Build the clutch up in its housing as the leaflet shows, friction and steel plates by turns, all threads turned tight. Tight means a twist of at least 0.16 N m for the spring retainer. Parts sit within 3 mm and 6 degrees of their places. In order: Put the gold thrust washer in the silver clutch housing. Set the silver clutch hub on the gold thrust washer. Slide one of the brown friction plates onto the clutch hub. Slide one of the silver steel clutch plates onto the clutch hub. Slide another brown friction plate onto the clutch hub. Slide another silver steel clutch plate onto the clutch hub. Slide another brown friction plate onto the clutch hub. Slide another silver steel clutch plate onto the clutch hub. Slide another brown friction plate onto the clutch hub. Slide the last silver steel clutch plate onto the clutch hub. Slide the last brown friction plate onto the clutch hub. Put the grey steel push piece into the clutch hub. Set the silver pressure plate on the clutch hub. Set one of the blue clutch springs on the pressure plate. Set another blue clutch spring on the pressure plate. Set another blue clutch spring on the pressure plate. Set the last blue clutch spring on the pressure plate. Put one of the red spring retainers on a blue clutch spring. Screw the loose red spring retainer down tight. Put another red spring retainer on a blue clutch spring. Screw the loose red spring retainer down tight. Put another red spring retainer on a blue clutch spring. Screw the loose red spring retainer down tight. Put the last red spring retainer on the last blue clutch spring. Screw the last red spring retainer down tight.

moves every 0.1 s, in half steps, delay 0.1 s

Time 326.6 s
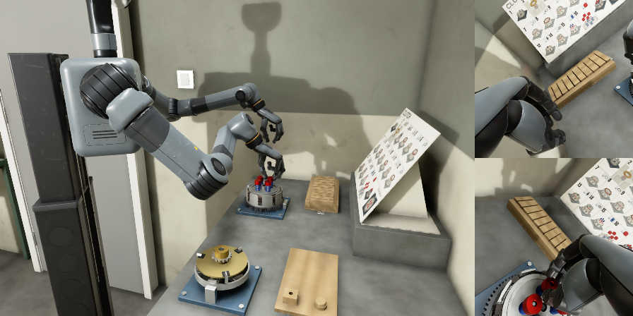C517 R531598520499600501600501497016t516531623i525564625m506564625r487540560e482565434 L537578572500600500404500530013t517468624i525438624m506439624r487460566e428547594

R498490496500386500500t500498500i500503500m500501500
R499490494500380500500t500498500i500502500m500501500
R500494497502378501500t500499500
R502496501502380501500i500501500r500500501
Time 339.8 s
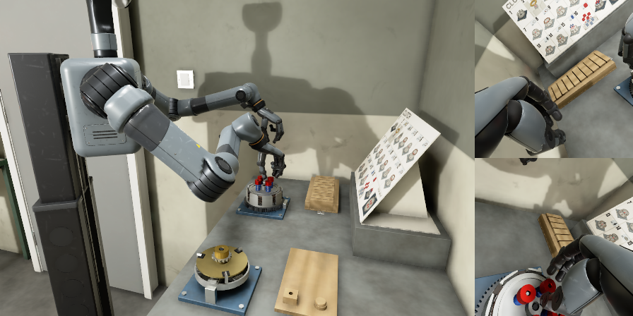C517 R531597520500600499580500560028t517524624i526569625m506568625r487540566e489559417 L537578572500600500405500530013t517468624i525438624m506439624r487460566e428548594

R502508501502442501500
R504510498t499504500i500496500m500496500
R502510497t499506500i500495500m500495500
Rt499505500i500495500m500494500
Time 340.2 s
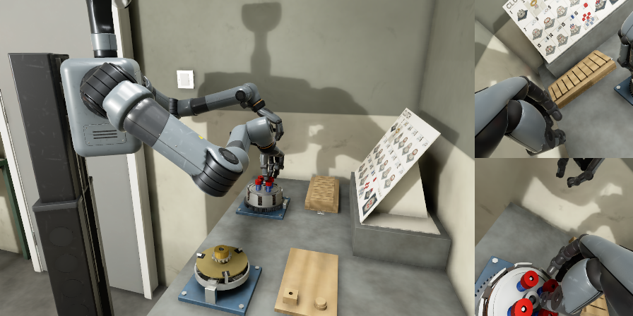C517 R531599520500600500554500584026t518526624i525568625m506568625r487540566e491555414 L537578573500600500404500530013t517468624i525438624m506439624r487460566e428548594

Rt500504500i499495500m500495500
Rt500501499i500499499m500499499
Rt501505498i500498499m500497498r500500499
Rt501510497i500497499m500495498r500500497
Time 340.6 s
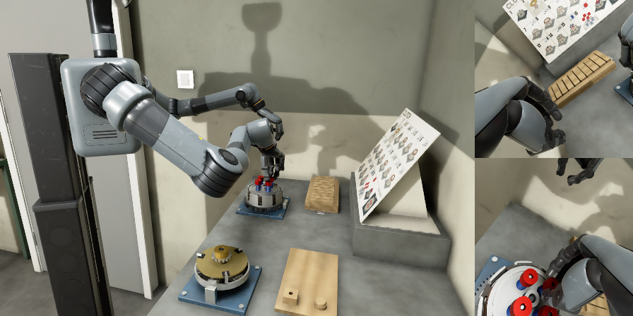C517 R531600520500600500554500584017t517530623i525563624m506564625r487540566e490556414 L537578572500600500404500530013t517468624i525438624m506439624r487460566e428548594

Ri500496499m500495498
Rm500495498r500500497
Rt501509498i500496499m500494498r500500497
R498498499r500500497
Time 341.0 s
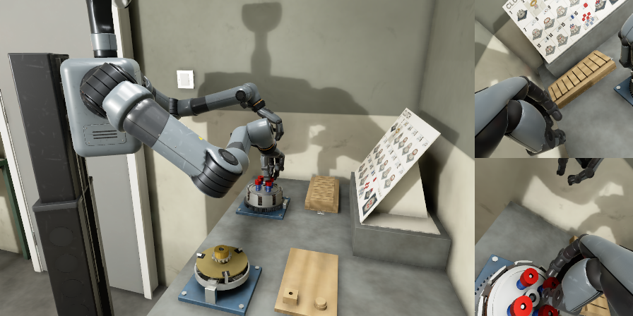C517 R531600520500600500554500584014t517532623i525562624m506563624r487540563e490556414 L537578572500600500404500530013t517468624i525438624m506439624r487460566e428548594

Rr500500497
hold
Rr500501497
hold
